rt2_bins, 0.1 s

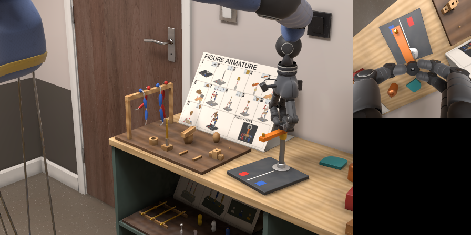R 765 -553 158, 0 0 -100, 69 72 0, 21, tips 0 -23 158, 15 20 160, -15 20 160. Base. Camera -769 -1289 825, 75 56 -35, 60 -80 -1

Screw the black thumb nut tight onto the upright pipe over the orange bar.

0 129 129 128 128 128 91 245 128 128 128 128 128 128 128 128 128 128 128 128
